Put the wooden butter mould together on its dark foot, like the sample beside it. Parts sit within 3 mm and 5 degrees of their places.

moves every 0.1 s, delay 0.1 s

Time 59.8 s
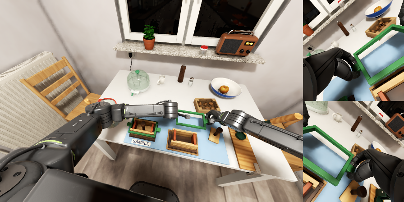C548 R579636330489599502519500598019t513523604i520555605m506555605r492535548l482534543e620569248 L532637341513599497477500403020t513477604i520445605m505445605r492466548l482466543e445591312

R471512446497500498500 L471518446497501498500e474490502
R476518456 L476522455497501498500e480500497
R482518468498500499500m499494498r500501499 L483521467e486507494
R489512481 L490514481t502486496r499499500l500499499
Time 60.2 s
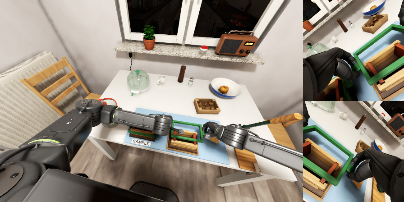C548 R571640314492600500519502598019t513523604i520555605m506555605r491535548l482535543e622570241 L523642324516599495476499403020t513477604i520445605m505445605r492465547l482465543e436588313

hold
L498502497499500500500
R499500499 L499500499
hold
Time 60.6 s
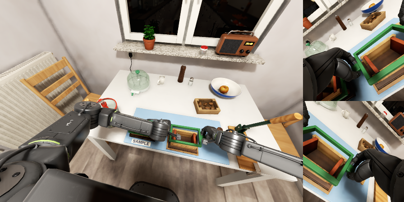C548 R569642310492600499519503598019t513523604i520555605m505555605r491536547l482535543e621572240 L521645321516599494476498403020t513477604i520445605m505445605r491464547l482464542e434590312

hold
R500503500 L500502499
R500506500500499500500 L500505499500499500500
R500507499 L500506498
R499505498 L499505498
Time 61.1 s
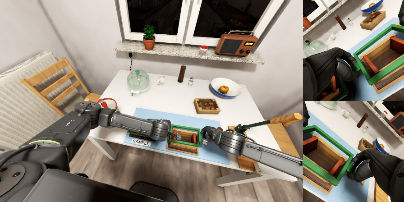C548 R569643310492600499519503598019t513523604i520555605m505555605r491536547l482535543e621573240 L522646321516599493476497403020t513477604i520444605m505445605r491464547l482464542e434590312

R499503497 L499504497
R499502497 L499503496
R499502497 L499502497
R500502498 L500502498
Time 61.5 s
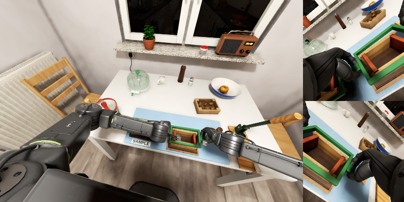C548 R569645310492600499518503598019t513523604i520556605m505555605r491536547l482535543e621573240 L522648320516599493477497403020t513477604i520445605m505445605r491464547l482464542e435591311

R501502498 L501502499
R501503499 L501503499
R501505499 L501504499501500501500
R500507499501500501500 L500505499
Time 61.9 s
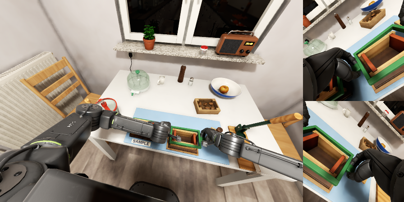C548 R570646310492600499518503598019t513523604i520556605m505555605r491536547l482535543e621573240 L522649320516599493477497403020t513477604i520445605m505445605r491464547l482464542e435592311

R499511499502500502500 L499507499502500502500
R499514499503500503500 L499509499503500503500
R499515499503500503500 L499509499503500503500
R499512499 L499508499
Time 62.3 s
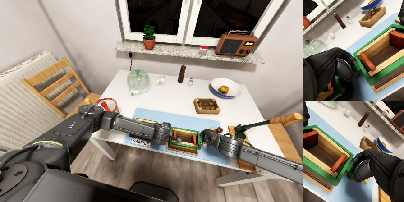C548 R570650310490599500518501598019t513523604i520556605m505555605r491536547l482535543e621575239 L522651320513599495477499403020t513477604i520445605m505445605r491464547l482464542e437593310

R499507499 L499505500
L499502500501500500500
hold
hold
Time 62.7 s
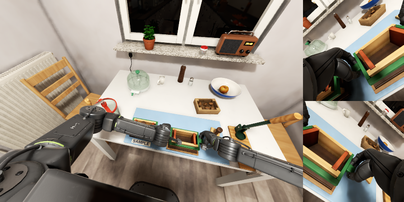C548 R570653310488599502518500598019t513523604i520556605m505555605r491536547l482535543e620577239 L522653320512599497477500403019t513477604i520445605m505445605r491464547l482464542e438594310

hold
R499499499t500507498i499496499m500497499 L499499499t501493498i500503499m500503499
R499498499t500501500i500500501m500499500 Lt500499500i500500501m500501500
Rt500499500i500501500m500501500e501496503 L499498499t500501500i500499500m500499500
R499497499t500499500i500502500m500502500 L499497500t500502500i500499500m500498500
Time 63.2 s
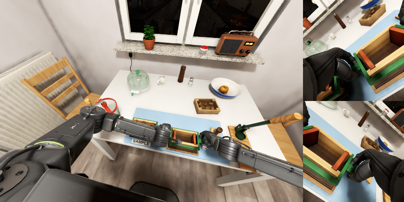C548 R570653310488599502518500598021t513523604i520556606m505556605r491536547l482535543e620577239 L522653320512599498477500403021t513477604i520444605m505444605r491464547l482464542e438594310

R499496499t500498500m500502500 L499496499t500502500i500498500m500498500
R499493499t500498500i500503500m500503500 L499493499t500502500i500497500m500497500
R501486500t500492500i500508500m500508500r500500502l500500501 L495486499500502501500t500506500i500494500m500494500r500500501l500501503e496490505
R504478502t500491500i500509500m500509500r500499503l501498503 L490476498501505501500t500505500r500502505l500501502e490483508
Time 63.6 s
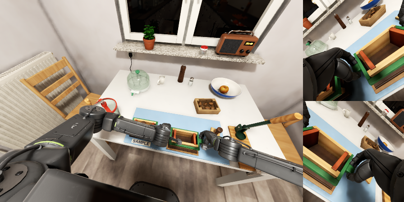C548 R570652309488599502518500598025t513520604i520558606m505558605r491536547l482535543e621575239 L522652320512599498477500403026t513480604i520442606m505442605r491464547l482464542e437594310

R516471508500501498500m500507500r500498506l500498504 L478464496501510503500r500501504l501502505e478467514
R529468515500502496500t500496500l500499502 L467456495502515505500l500501502e469448519
R542470522499503494500r500500503l500500501 L458453494502519507500r500500502l501502503e462437517
R550476526499504494500r500500502l501500501 L456455493502520507500l501501502e457441508
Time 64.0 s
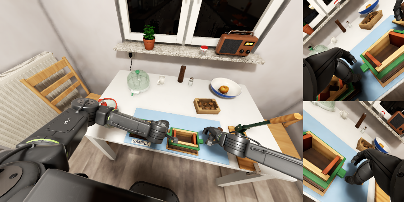C548 R575644312490599502519500598043t513512604i520567606m505567605r491534552l482533547e623570237 L516641319509600498467501406035t513484604i520437605m505437605r491466551l482467547e431584314

R552483526498504494500r500500502 L462463493501517506500r500500502l501501502e460457499
R548490524499504494500l500500501 L471472494501513505500r500500502
R537498519499503495500l500500501 L482484496l500500501
R526504513r500500501l500500501 Lr500500501
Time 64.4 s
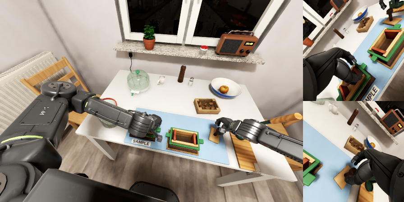C548 R593637321497600500524500597044t513511604i520567606m505567605r492534555l482533548e624565237 L503628317501600500448501415036t513485604i520437605m505437605r491466554l482468549e418567316

R513505506500501498500l500500501 Lr500500501
R505503502l500500501 L499499500500501500500l500499501
hold
Rl501500501 L499500499
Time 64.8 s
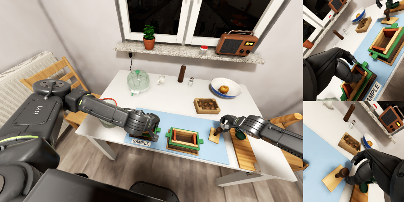C548 R600638324500600500525500597044t513511604i520567606m505567605r492534556l482533549e624565238 L501626317500600500445500416036t513485604i520437605m505437605r491466555l482468550e415565315

hold
R499501499
R499508499
R499515499
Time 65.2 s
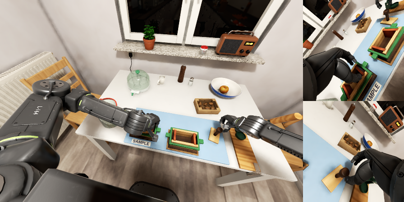C548 R600639324500600500525500597044t513511604i520567606m505567605r492534556l482533550e624565238 L501626317500600500445500416036t513485604i520437605m505437605r491466555l482467550e415565315

R499520499
R499521499
R499519499
R499515499 L499499499
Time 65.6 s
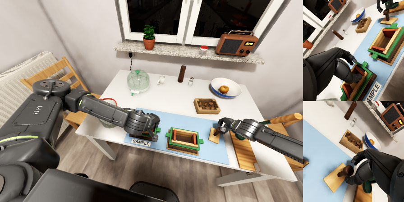C548 R600646324500600500525500597044t513511604i520567606m505567605r492534556l482533550e623568240 L501626317500600500445500416036t513485604i520437605m505437605r491466555l482467550e415565315

R499509499
hold
hold
hold
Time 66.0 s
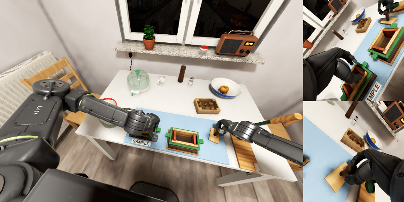C548 R600649324500600500525500597044t513511604i520567606m505567605r492534556l482533550e622570240 L501626317500600500445500416036t513485604i520437605m505437605r491466555l482467550e415565315

Rt501506500i498494500m498494500
Rt502512500i498492501m498491501
Ri499491500m498491501
Ri499490500m500490500
Rt500505500i499490499m500491499
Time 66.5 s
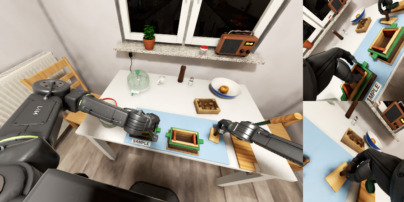C548 R600649324500600500525500597027t514520605i518560606m503559606r492534556l482533550e622570241 L501626317500600500445500416036t513485604i520437605m505437605r491466555l482467550e415565315

Rt500507499i499489498m501488497
Rt500512498i500488497m501487495
Rt500517497m501487494
Rt501522495m500486493
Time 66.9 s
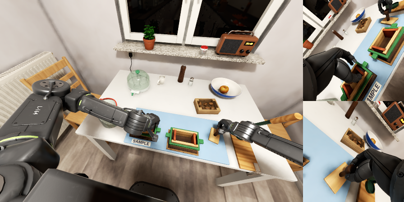C548 R600649324500600500525500597025t514517605i518555606m504554606r492534556l482533550e622570240 L501626317500600500445500416036t513485604i520437605m505437605r491466555l482467550e415565315

Rt501526493
Rt500528492
hold
hold
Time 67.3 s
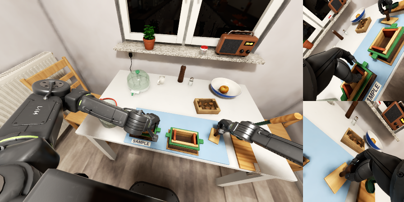C548 R600649324500600500525500597023t514518606i519555606m502554606r492534556l482533550e622570241 L501626317500600500445500416036t513485604i520437605m505437605r491466555l482467550e415565315

R499488499
R498474499500499500500
R493457498500494500500
R486447497500487499500
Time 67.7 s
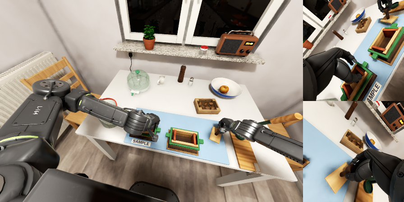C548 R599644324500600500525500597023t514519606i519555606m502554606r492534556l482533550e623568239 L501626317500600500445500416036t513485604i520437605m505437605r491466555l482467550e415565315

R476451494500477499500
R467462493501468499500e504483493
R461476492501462499500e502485500
R459485492501459499500e500489506
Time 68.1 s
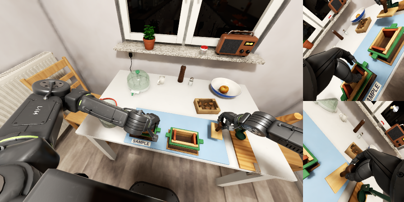C548 R591629323501600500496500600023t514519606i519555606m502554606r492534556l482533550e625562236 L501626317500600500445500416036t513485604i520437605m505437605r491466555l482467550e415565315

R458491491500458499500e499494509
R457493491501457499500e497498514
R456493490501457500500e496497518
R456493491501457500500e495499521
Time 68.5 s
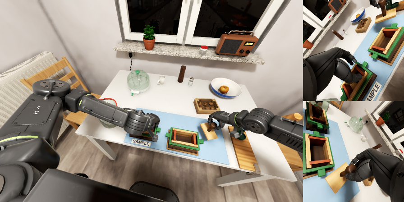C548 R579626320502600502454500589023t514519606i519555606m502554606r492534556l482533550e625559238 L501626317500600500445500416036t513485604i520437605m505437605r491466555l482467550e415566315

R457492491501457500500e493500525
R457493491501457500500
R456493491501457500500
R457494491501458501500
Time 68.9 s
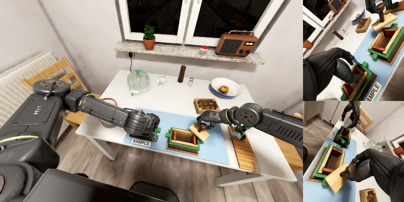C548 R562623317502600504413499549023t514519606i519555606m502554606r492534556l482533550e623559245 L501626317500600500445500416036t513485604i520437605m505437605r491466555l482467550e415566315

R460498491501461501500
R466503492501466501500
R475512494501475501500
R484517496501484501500
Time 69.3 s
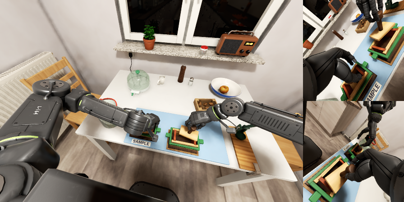C548 R549623315499600506400499505023t514519606i519555606m502554606r492534556l482533550e618562256 L501626317500600500445500416036t513485604i520437605m505437605r491466555l482467550e415566315

R492515498
hold
hold
hold
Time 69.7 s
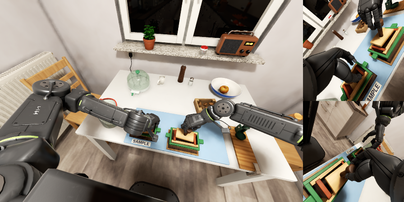C548 R546628314497600506400498495023t514519606i519555606m502554606r492534556l482533550e615565260 L501626317500600500445500416036t513485604i520437605m505437605r491466555l482467550e415566315

hold
hold
R500499499
R501499499
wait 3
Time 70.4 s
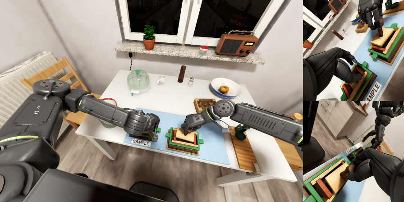C548 R546628314497600506400498496023t514519606i519555606m502554606r492534556l482533550e615565260 L501626317500600500445500416036t513485604i520437605m505437605r491466555l482467550e415566315

R499499498498497498500
R498500498497494496500
R498502498e494497511
R498504499499497498500
R499504499
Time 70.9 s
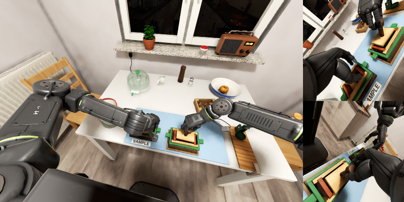C548 R546628314500600503400501491023t514519606i519555606m502554606r492534556l482533550e614565262 L501626317500600500445500416036t513485604i520437605m505437605r491466555l482467550e415566315

R500504497
R501504496
R502503496
R501504498
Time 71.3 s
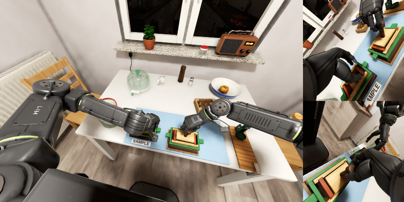C548 R546630313501600503401501490023t514519606i519555606m502554606r492534556l482533550e614565262 L501626317500600500445500416036t513485604i520437605m505437605r491466555l482467550e415565315

R500505499499500500500
R499509502497500499500
R498513503496500498500
R497518504496500498500
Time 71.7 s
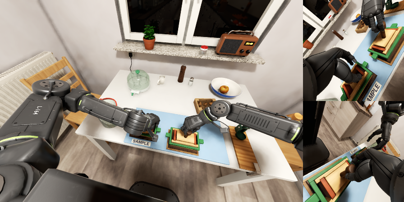C548 R546631313501600503401501490023t514519606i519555606m502554606r492534556l482533550e613566263 L501626317500600500445500416036t513485604i520437605m505437605r491466555l482467550e415565315

R497521503497500498500
R498521501498500499500
R500520499
R500517499
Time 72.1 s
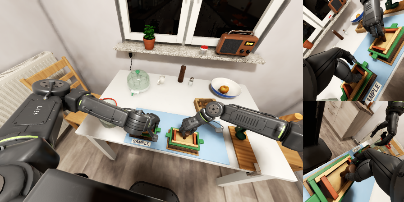C548 R546638314503600498401503490023t514519606i519555606m502554606r492534556l482533550e610570266 L501626317500600500445500416036t513485604i520437605m505437605r491466555l482467550e415565315

R500513499
R500508499
hold
hold
